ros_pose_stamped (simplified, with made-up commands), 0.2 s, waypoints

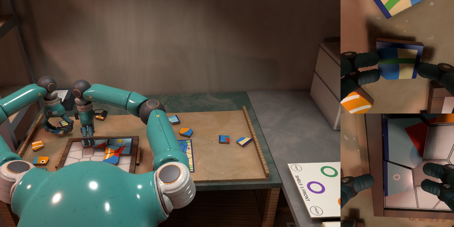R 512 151 62, 1 1 -100, -98 -19 -1, 58, tips 0 -37 136, 12 38 138, -12 37 138. L 585 319 38, 0 0 -100, -2 -100 0, 43, tips 0 32 130, 12 -28 130, -12 -28 130. Base. Camera -572 -308 900, 83 9 -55, 9 -100 -4
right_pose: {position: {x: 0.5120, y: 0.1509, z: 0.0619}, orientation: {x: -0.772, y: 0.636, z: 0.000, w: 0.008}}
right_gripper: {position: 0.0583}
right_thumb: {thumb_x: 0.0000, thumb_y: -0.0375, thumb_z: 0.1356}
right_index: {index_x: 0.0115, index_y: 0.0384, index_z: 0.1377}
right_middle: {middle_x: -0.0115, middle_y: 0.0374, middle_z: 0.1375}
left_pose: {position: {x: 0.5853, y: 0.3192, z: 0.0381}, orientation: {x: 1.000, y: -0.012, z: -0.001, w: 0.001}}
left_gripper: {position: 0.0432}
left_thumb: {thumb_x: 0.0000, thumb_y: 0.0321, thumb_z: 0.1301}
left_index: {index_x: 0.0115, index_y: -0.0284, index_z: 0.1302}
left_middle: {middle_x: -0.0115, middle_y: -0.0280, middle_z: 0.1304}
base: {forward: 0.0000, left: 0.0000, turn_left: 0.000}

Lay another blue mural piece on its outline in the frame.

right_pose: {position: {x: 0.5241, y: 0.1052, z: 0.0620}, orientation: {x: -0.695, y: 0.719, z: 0.006, w: 0.008}}
right_gripper: {position: 0.0578}
right_thumb: {thumb_x: 0.0000, thumb_y: -0.0374, thumb_z: 0.1356}
right_index: {index_x: 0.0115, index_y: 0.0381, index_z: 0.1379}
right_middle: {middle_x: -0.0115, middle_y: 0.0375, middle_z: 0.1378}
left_pose: {position: {x: 0.5804, y: 0.3105, z: 0.0541}, orientation: {x: 1.000, y: -0.029, z: -0.001, w: 0.001}}
left_gripper: {position: 0.0284}
left_thumb: {thumb_x: 0.0000, thumb_y: 0.0261, thumb_z: 0.1281}
left_index: {index_x: 0.0115, index_y: -0.0234, index_z: 0.1292}
left_middle: {middle_x: -0.0115, middle_y: -0.0240, middle_z: 0.1294}
base: {forward: 0.0000, left: -0.0002, turn_left: 0.000}
